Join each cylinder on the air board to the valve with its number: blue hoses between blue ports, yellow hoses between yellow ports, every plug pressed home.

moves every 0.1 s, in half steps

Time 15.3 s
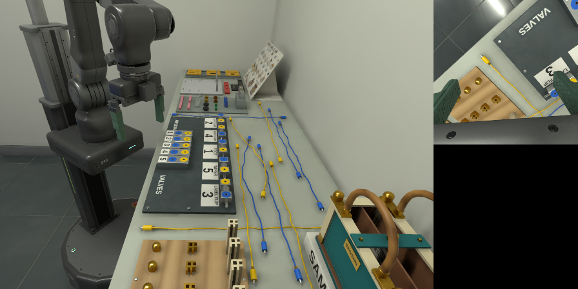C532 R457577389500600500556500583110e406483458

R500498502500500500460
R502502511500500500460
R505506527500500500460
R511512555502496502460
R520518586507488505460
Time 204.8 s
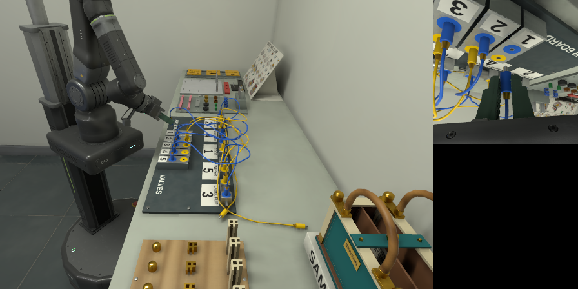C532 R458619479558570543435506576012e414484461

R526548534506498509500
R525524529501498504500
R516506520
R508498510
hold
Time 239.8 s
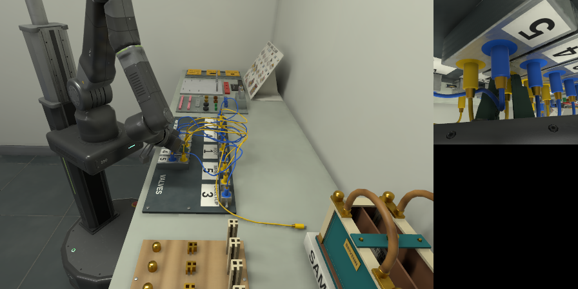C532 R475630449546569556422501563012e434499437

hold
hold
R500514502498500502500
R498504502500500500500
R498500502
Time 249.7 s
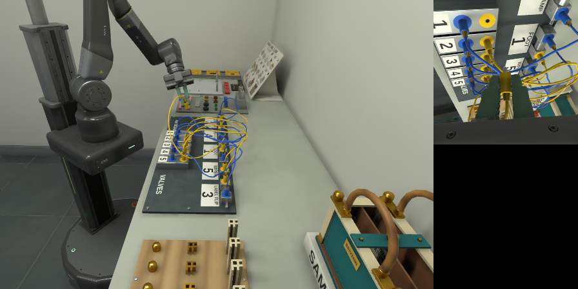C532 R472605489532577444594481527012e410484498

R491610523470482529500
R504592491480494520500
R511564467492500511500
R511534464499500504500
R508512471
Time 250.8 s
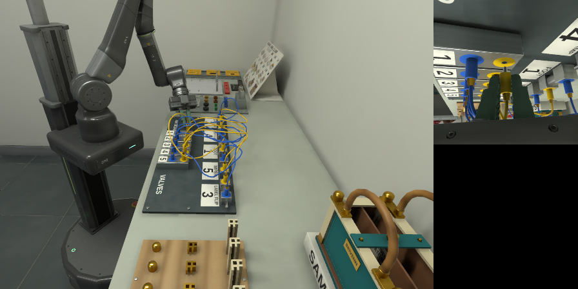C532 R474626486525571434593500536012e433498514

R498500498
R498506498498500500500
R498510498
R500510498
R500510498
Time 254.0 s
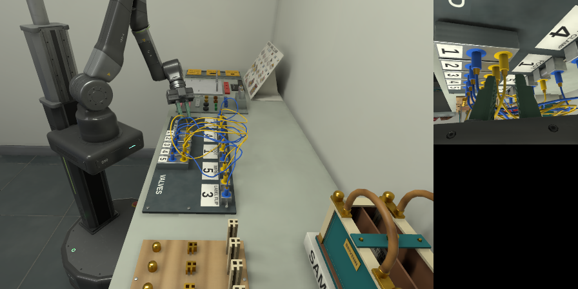C532 R471618493529570434592498538021e423493514

R482404541523504517540
R485400536533508521540
R485402532538508522530
R486412530539504518500
R489426524533500511500
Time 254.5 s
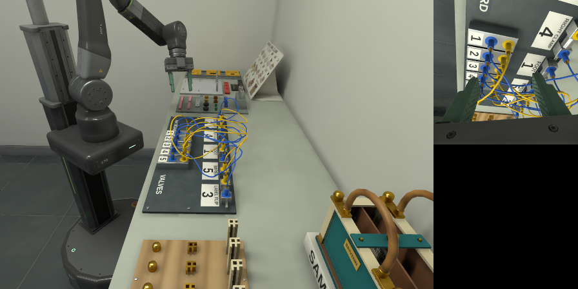C532 R467592504513590458594503535067e399481490

R493448515520498504500
R496470507510498500500
R499488504
hold
hold
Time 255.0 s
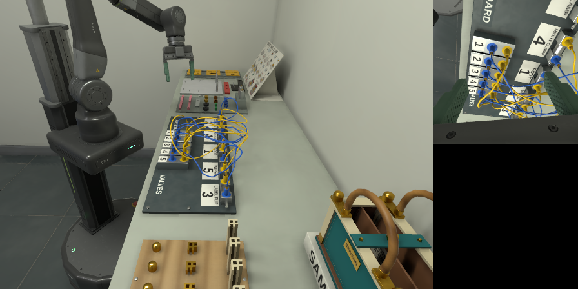C532 R466584506512594468593500536090e393480483

hold
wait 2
R501500496
hold
hold
R498500498
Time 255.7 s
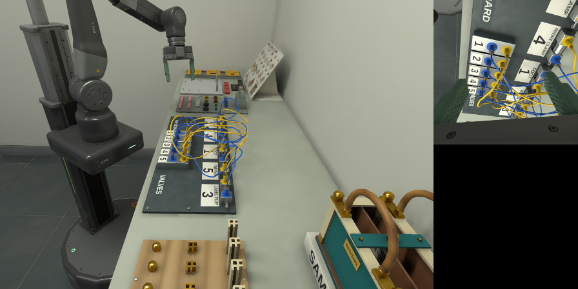C532 R466584506512594468593500536090e393480483

hold
hold
hold
hold
hold
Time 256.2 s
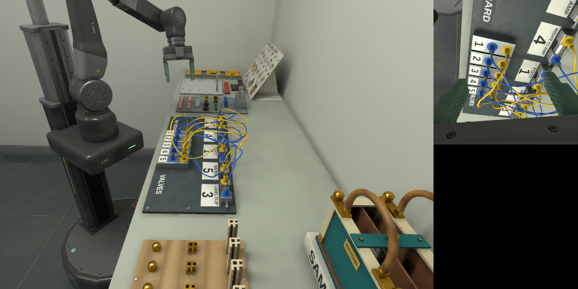C532 R466584506512594468593500536090e393480483

done
